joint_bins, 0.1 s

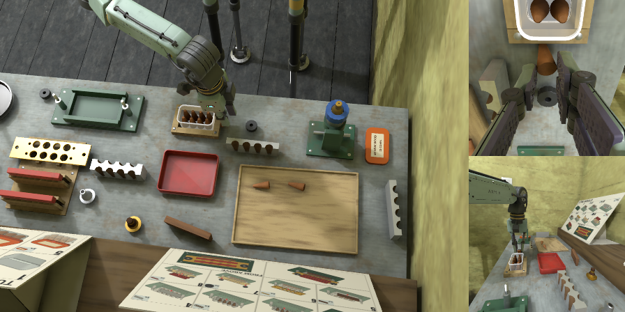R joints 64 103 -75 125 113 -88 -30, 598 39 60, -1 13 -99, -100 -6 0, 19. Torso joints 534. Camera 1135 264 1130, -37 -15 -92, -21 97 -8

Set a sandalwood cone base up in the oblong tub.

125 133 127 128 126 124 131 36 128
